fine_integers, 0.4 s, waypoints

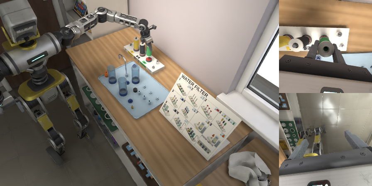R 288 -283 298, 0 0 -100, 0 -100 0, 110. L 297 725 155, 10 25 -96, 92 -39 0, 39. Base. Camera 1129 -305 1111, -45 50 -74, 74 67 0
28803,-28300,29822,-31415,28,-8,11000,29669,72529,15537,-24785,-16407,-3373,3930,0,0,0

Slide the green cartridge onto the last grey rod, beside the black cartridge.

28782,-28323,29821,-31414,29,-10,11000,29629,72498,12198,-24780,-16415,-3395,2932,2,-1,-2
